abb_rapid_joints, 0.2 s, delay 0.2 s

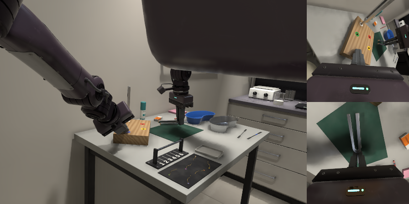R joints 77 52 -101 46 -70 2 -163, 525 -537 41, -2 -11 -99, 93 -36 2, 5. L joints 69 -10 -117 47 -4 3 132, 570 -270 53, 32 -75 -57, -49 -65 58, 0. Torso joints 721. Camera 35 201 297, 65 -74 -20, -74 -67 7
T_ROB_R: MoveAbsJ [77.2,52.1,-101.1,46.1,-69.7,2.4,-162.6], vmax, fine, tool0;
T_ROB_R: g_MoveTo 5.4;
T_ROB_L: MoveAbsJ [69.4,-10.4,-117.0,47.4,-4.3,3.2,132.0], vmax, fine, tool0;
T_ROB_L: g_MoveTo 0.0;
Set_torso [721.4];

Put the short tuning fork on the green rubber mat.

T_ROB_R: MoveAbsJ [78.7,49.0,-106.3,43.0,-70.0,2.6,-162.8], vmax, fine, tool0;
T_ROB_R: g_MoveTo 0.0;
T_ROB_L: MoveAbsJ [69.3,-10.7,-117.1,46.9,-4.5,3.3,132.0], vmax, fine, tool0;
T_ROB_L: g_MoveTo 0.4;
